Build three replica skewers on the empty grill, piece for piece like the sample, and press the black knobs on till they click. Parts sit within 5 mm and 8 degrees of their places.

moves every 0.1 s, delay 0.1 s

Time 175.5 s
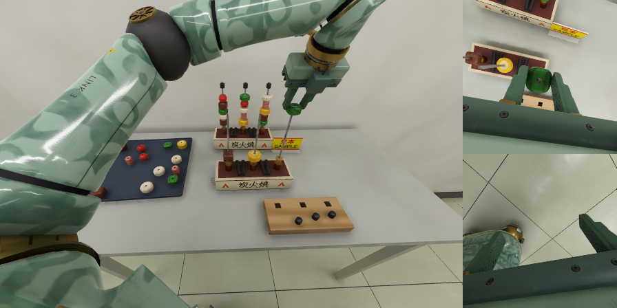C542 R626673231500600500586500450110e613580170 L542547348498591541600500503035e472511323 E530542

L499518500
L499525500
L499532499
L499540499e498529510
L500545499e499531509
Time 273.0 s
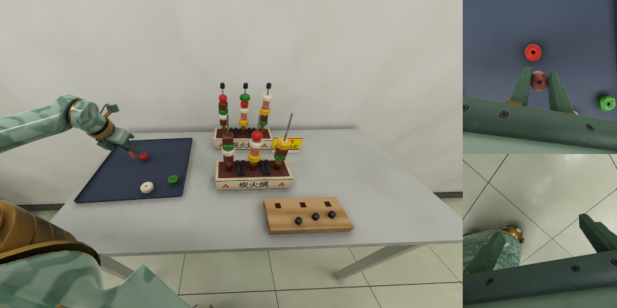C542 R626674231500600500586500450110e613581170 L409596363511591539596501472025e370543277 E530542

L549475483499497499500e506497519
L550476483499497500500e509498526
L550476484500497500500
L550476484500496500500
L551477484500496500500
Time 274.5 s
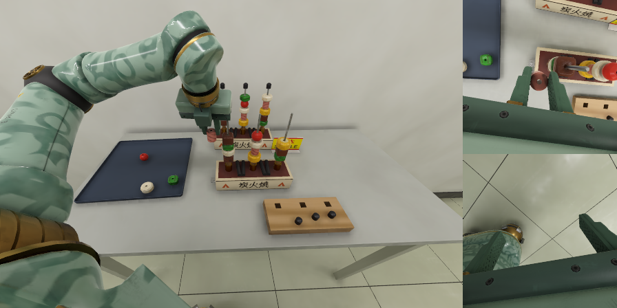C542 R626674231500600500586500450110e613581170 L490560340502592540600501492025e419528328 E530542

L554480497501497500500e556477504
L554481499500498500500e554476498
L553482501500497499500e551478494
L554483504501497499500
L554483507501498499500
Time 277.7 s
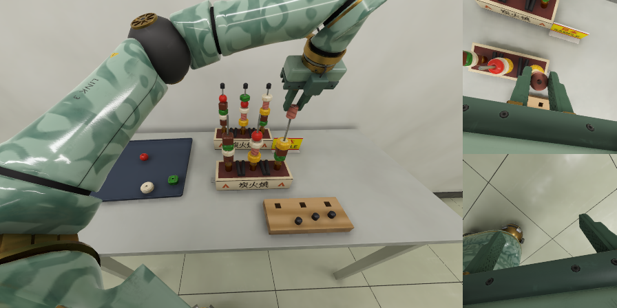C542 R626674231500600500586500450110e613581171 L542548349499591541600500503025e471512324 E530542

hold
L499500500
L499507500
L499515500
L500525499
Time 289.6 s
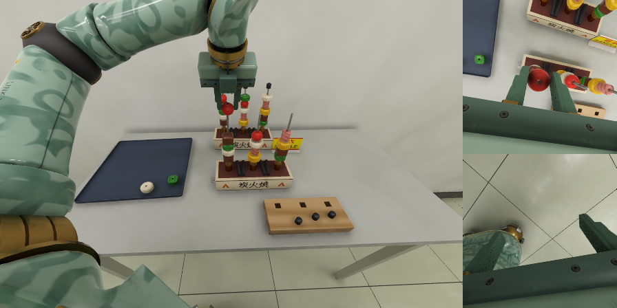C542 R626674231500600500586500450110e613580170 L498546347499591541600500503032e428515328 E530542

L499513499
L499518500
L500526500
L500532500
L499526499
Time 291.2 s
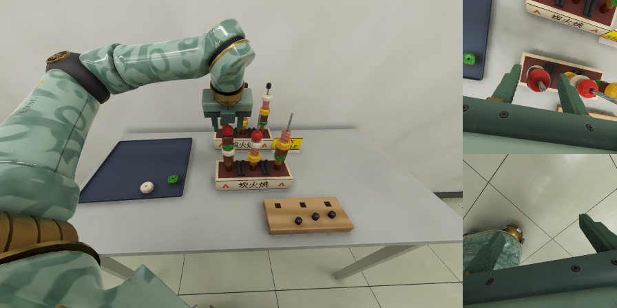C542 R626674231500600500586500450110e613580171 L498563347499591541600500503054e427525330 E530542

L501491473
L500492470
L494499478499503500500
L487507490499507501500
L479516499500512500500
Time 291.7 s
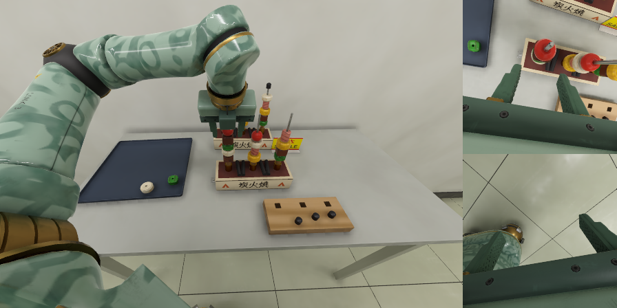C542 R626674231500600500586500450110e613580171 L497560335500591541600500501054e427522330 E530542

L473521502500517500500
L472521503499519500500
L474519503499520500500
L476519503500520500500
L477518503500519499500
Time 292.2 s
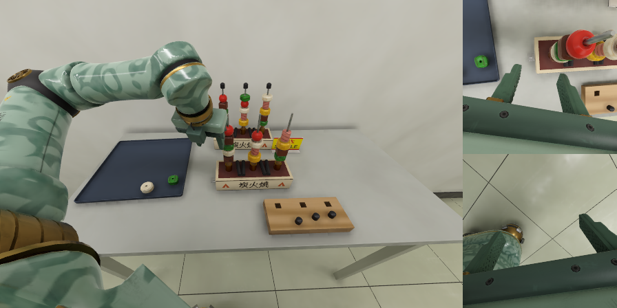C542 R626674231500600500586500450110e614580170 L485570336511591539596500472054e408532324 E530542

L478516504500519499500
L478516504500520500500
L478516503500520500500
L479516503500519500500
L479516504500519500500
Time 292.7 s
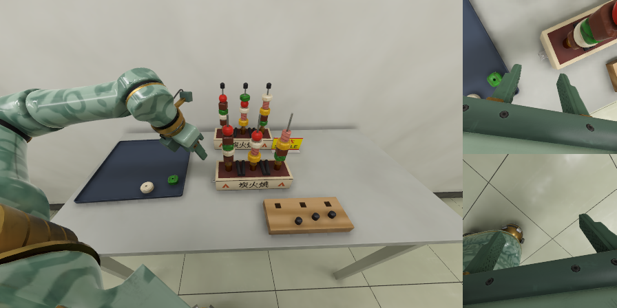C542 R626674231500600500586500450110e613580170 L473579338525591533579500439054e388539310 E530542

L479516504499519499500
L478516504499520499500
L477516504500520500500
L477517505501520500500
L476519506500519500500
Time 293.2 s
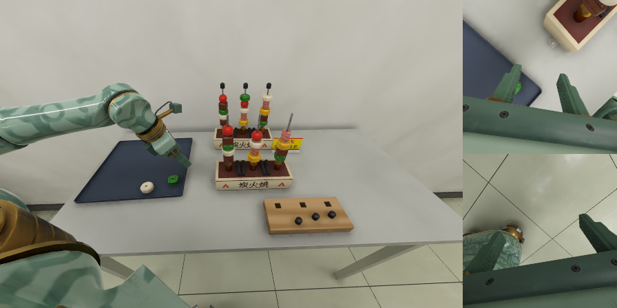C542 R626674231500600500586500450110e614580171 L462588340535591521553500415054e378541296 E530542

L474520506500519500500
L473521506500519500500
L476519504500516500500e496502492
L482515503500511500500e497505495
L490509501500506500500e499502497
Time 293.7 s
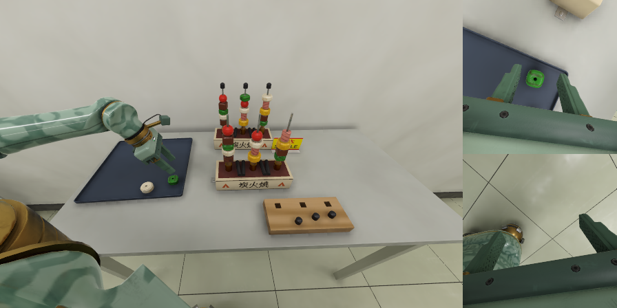C542 R626674231500600500586500450110e614580170 L449599343540591509522500403054e374542289 E530542

hold
hold
hold
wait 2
L501499500
hold
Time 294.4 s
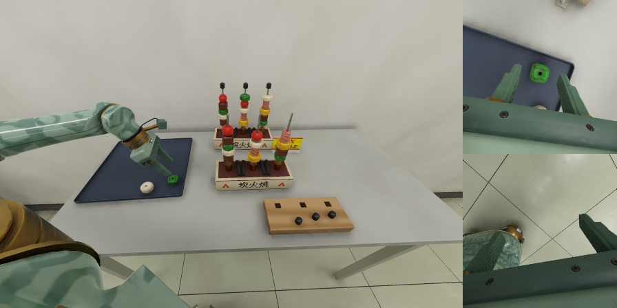C542 R626674231500600500586500450110e614580170 L446601344540591507517500401054e374542288 E530542

hold
hold
L502505499
L505512498500501500500
L505523498
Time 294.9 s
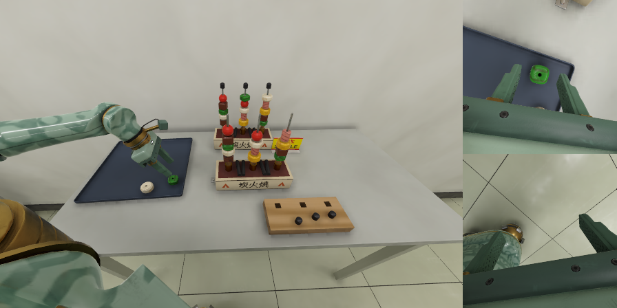C542 R626674231500600500586500450110e614580171 L447602344540591507517500401054e374542289 E530542

L503531498
L501528499
L500519499
L499509499
hold
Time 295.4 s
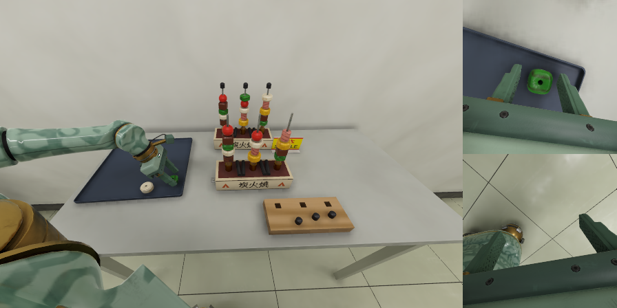C542 R626674231500600500586500450110e614580170 L448615343540591506516500401054e376543292 E530542

hold
hold
L500499500500500500478
hold
hold
hold
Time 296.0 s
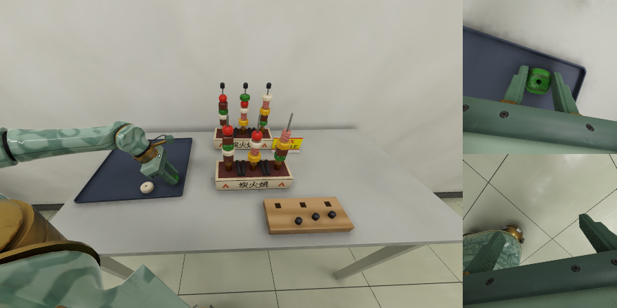C542 R626674231500600500586500450110e614580170 L448615343540591506516500401035e376543292 E530542

L500495500
L500486500500500500495
L503473498500497500500
L510460497501492500500
L518454495501486500500
L525455493500483500500
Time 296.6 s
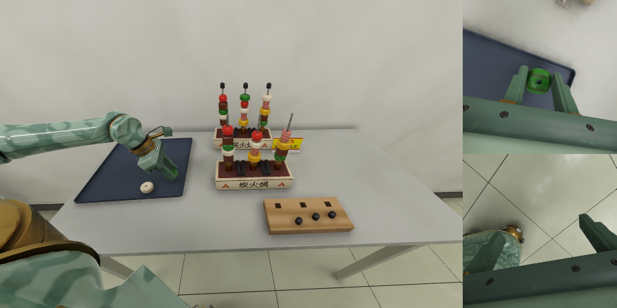C542 R626674231500600500586500450110e614580170 L450604343540591509522500402035e375542290 E530542

L529459492499481500500
L531464492500481500500
L531468492500481500500
L530470492500480500500
L530472493500480500500
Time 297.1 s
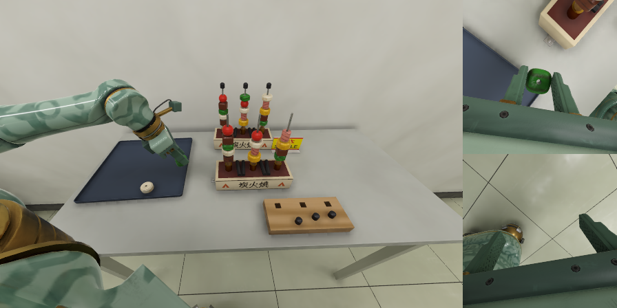C542 R626674231500600500586500450110e614580170 L465584338534591522553500415035e379541298 E530542

L531472493500480500500e531490538
L531474493500480500500
L531474494500480500500
L532476494500480500500
L533477495500481500500
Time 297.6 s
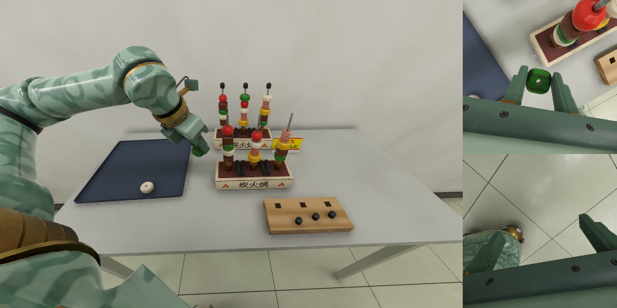C542 R626674231500600500586500450110e614580170 L481569335525591533580500440035e396536317 E530542

L534477496500481501500
L535477498500480501500
L538477501501480500500
L540477506501481500500
L541477511501481500500
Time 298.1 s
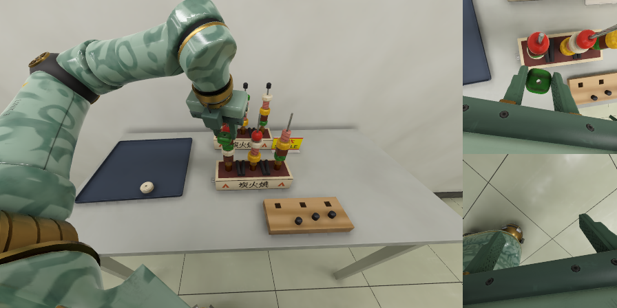C542 R626674231500600500586500450110e613580170 L499557333511591539596500472035e424523329 E530542

L542475516500481500500
L536476515501485499500
L527480511501490499500
L515487506501495499500
hold
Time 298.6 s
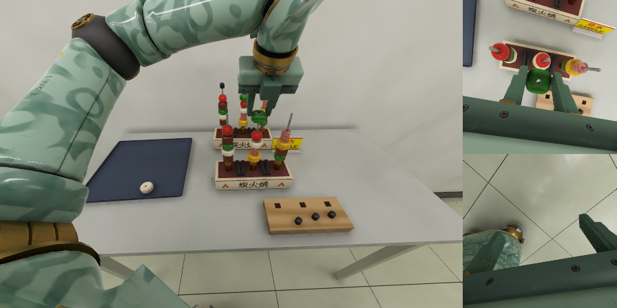C542 R626674231500600500586500450110e613580170 L518546340499591541600500501035e449512328 E530542

hold
hold
hold
L500499507
L499500515
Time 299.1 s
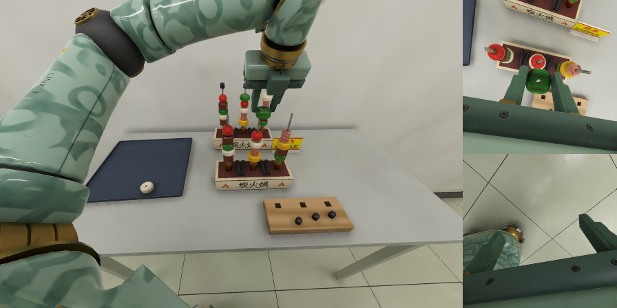C542 R626674231500600500586500450110e613580170 L520544340499591541600500503035e450511328 E530542

L499501518
L499502515
L499502509
L499504504
L499506501
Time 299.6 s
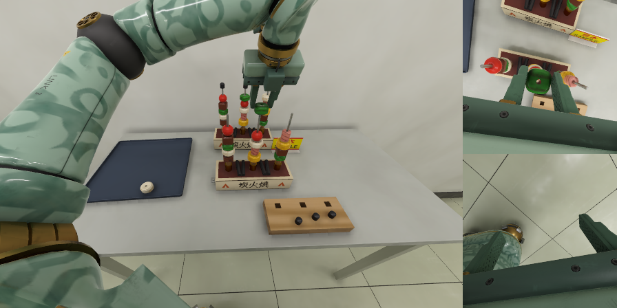C542 R626674231500600500586500450110e613580170 L520545347499591541600500503035e450512329 E530542

L499509500
L500513499
L500517499
L500523499
L499527500
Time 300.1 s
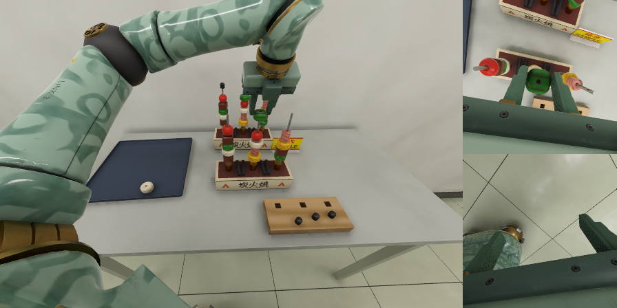C542 R626674231500600500586500450110e613580170 L520551348499591541600500503035e449516330 E530542

L499523500
L499515499
L500506499
L500502499
hold
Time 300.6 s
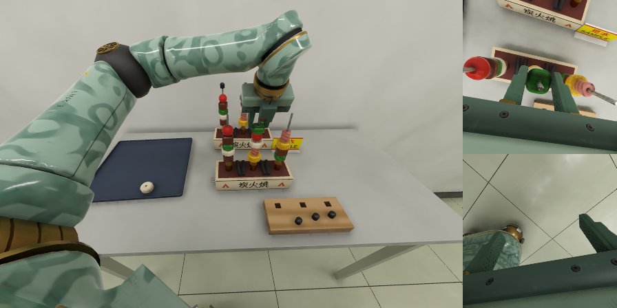C542 R626674231500600500586500450110e613580171 L520561348499591541600499503035e449522332 E530542

hold
L499501500500500501525
hold
hold
hold
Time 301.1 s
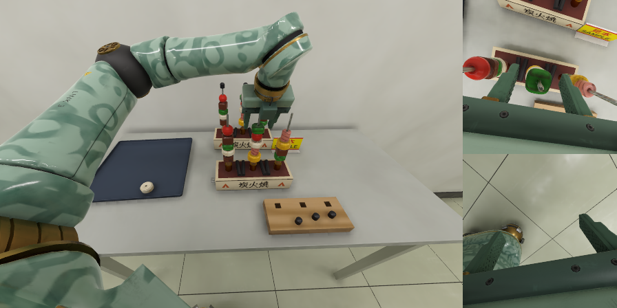C542 R626674231500600500586500450110e613580170 L520561348499591541600500503060e449522332 E530542

L500498498
L500496491
L500493481
L500491471
L499491466
L491497472499501500500
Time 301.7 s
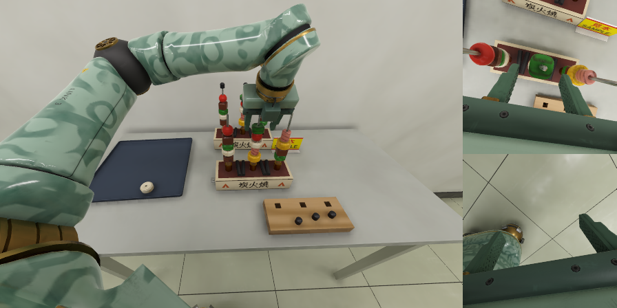C542 R626674231500600500586500450110e613580170 L520559341499591541600500503060e450520331 E530542

L480504482499502500500
L464512493499504500500
L451518499500506500500
L446521504500507500500
L446521507499508500500
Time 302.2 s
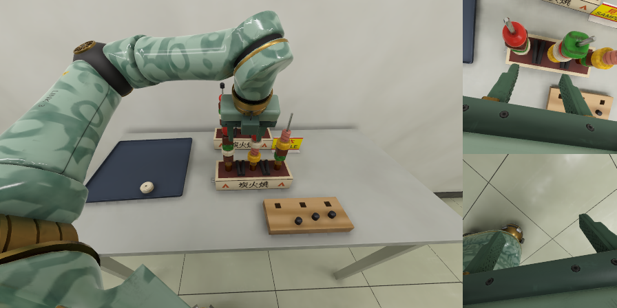C542 R626674231500600500586500450110e613580170 L506562333502591541600500497060e437522332 E530542

L447521509499508501500
L447522511500509501500
L448522512500509500500
L448523512499509500500
L448523512500509500500
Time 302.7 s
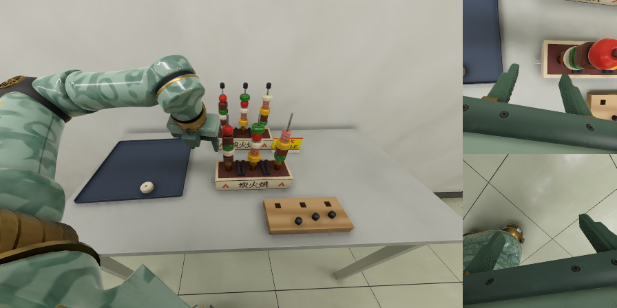C542 R626674231500600500586500450110e614580170 L479574338508591540598500481060e402534321 E530542

L448524512500509500500
L448524508500509500500
L449525503500509500500
L449526496500508500500
L450526489500507500500e475507439
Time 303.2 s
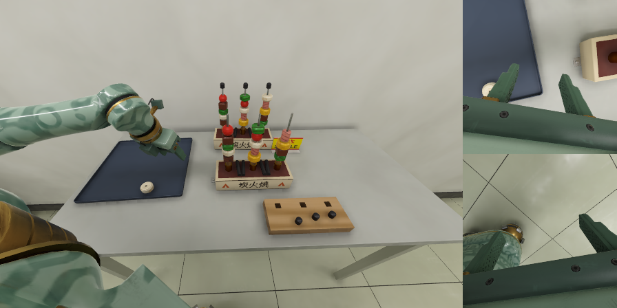C542 R626674231500600500586500450110e614580170 L452587343515591538593500464060e377542294 E530542

L451525484500507500500e479506436
L454522483500506500500e487505442
L463517485500504500500e493500455
L476512489500503500500
L488506495
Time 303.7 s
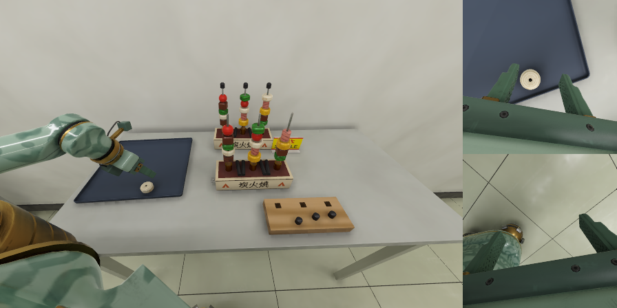C542 R626673231500600500586500450110e614580171 L428599337519591536589500454060e368544264 E530542

hold
hold
L500500499
L500501499
L502507501500504500500
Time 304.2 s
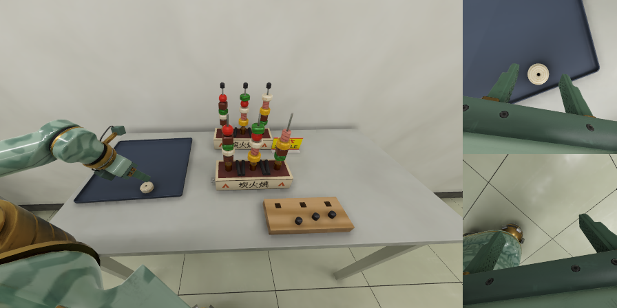C542 R626673231500600500586500450110e614580170 L424601335519591536588500452060e367543260 E530542

L503513502500509500500
L503521502500512500500
L501526501500511500500
L500524500500507500500
L500518499e500504503
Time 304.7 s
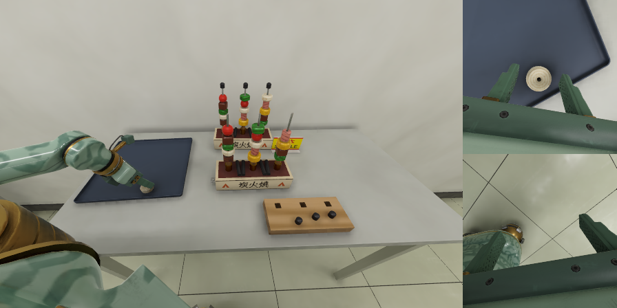C542 R626673231500600500586500450110e614580170 L426611336525592532579500439060e367543263 E530542

L500510499e499505499
hold
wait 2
L500499500500500500477
hold
hold
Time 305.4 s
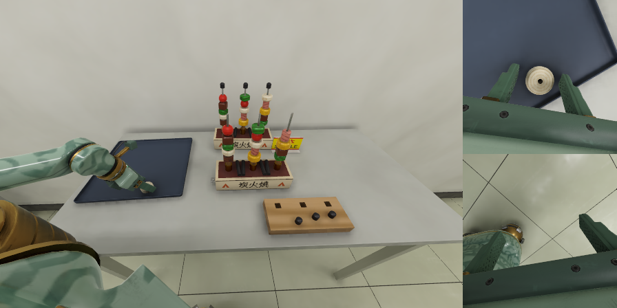C542 R626674231500600500586500450110e614580170 L426615336525591532579500438060e368545264 E530542

hold
hold
hold
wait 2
L500495500500500500495
L500486500
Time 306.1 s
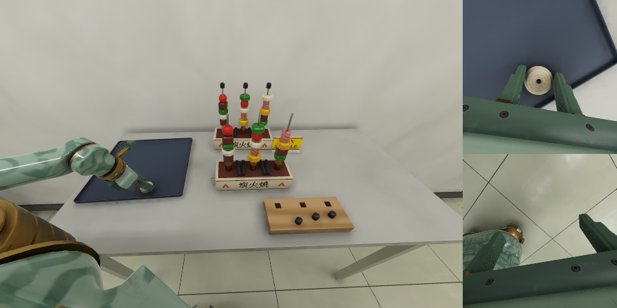C542 R626673231500600500586500450110e614580170 L426615336525591532579500438041e368545264 E530542

L503473500
L508460502500498500500
L516452504500495500500e500498508
L524451506500494500500e503500522
L530452507500494500500e505500533
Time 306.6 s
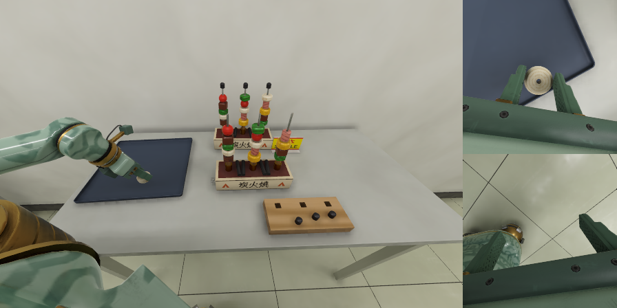C542 R626673231500600500586500450110e614580170 L429599337524591533581500441041e368543265 E530542

L534454506500493500500
L536456506500492500500
L539458506500492500500
L541460505500492500500
L543462505500491500500
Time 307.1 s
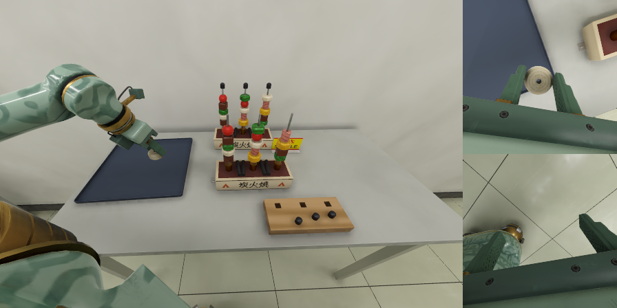C542 R626674231500600500586500450110e614580171 L446575340519592535588500452041e373541287 E530542

L544464504500491500500
L545466502501491500500
L547468501501491500500
L549470500500491500500e554475541
L550473500500491500500
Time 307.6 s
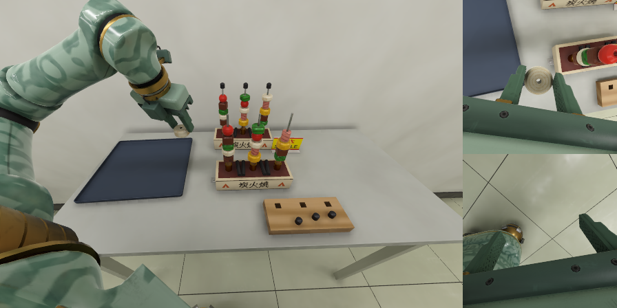C542 R626674231500600500586500450110e614580170 L470556341513591539595500468041e396535316 E530542

L551475499501491500500
Re501500500 L552479497500491500500e555467516
L553481497500492500500e553466509
L554484496501492500500e555471505
L555488496501492499500e556476501
